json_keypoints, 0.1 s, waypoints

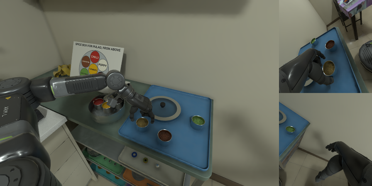R 405 -207 233, 0 0 -100, 100 0 0, 96, tips 15 -12 123, 21 106 124, 4 106 125, -13 107 122, -28 104 102. L 398 260 62, 0 0 -100, -42 91 0, 50, tips 15 -2 125, 15 -91 126, 6 -43 74, -10 -41 66, -21 -39 60. Base. Camera 84 50 498, 65 46 -60, 56 -83 -2
{"right": {"points": [404.7, -206.3, 353.3, 346.6, -206.5, 233.3, 462.6, -206.5, 233.2], "thumb": [15.0, -12.1, 123.1], "index": [21.1, 105.7, 124.2], "middle": [4.0, 106.3, 125.3], "ring": [-12.5, 106.7, 121.6], "little": [-28.1, 104.4, 102.2]}, "left": {"points": [398.0, 260.0, 181.6, 383.8, 291.7, 61.5, 413.1, 228.3, 61.6], "thumb": [14.7, -2.0, 124.6], "index": [14.8, -90.5, 125.5], "middle": [6.2, -43.2, 74.5], "ring": [-10.0, -40.6, 65.9], "little": [-21.2, -38.9, 59.7]}, "base": [0.0, 0.0, 0.000]}

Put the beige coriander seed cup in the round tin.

{"right": {"points": [405.3, -206.2, 353.1, 347.2, -206.4, 233.2, 463.2, -206.3, 233.1], "thumb": [14.9, -12.0, 123.1]}, "left": {"points": [397.9, 259.9, 165.6, 385.3, 288.4, 45.5, 411.5, 231.7, 45.6], "thumb": [14.8, -7.1, 124.6], "index": [14.8, -84.9, 125.6], "middle": [6.2, -43.2, 74.6], "ring": [-10.1, -40.7, 65.7], "little": [-21.0, -38.8, 59.7]}, "base": [-0.4, -0.1, 0.000]}
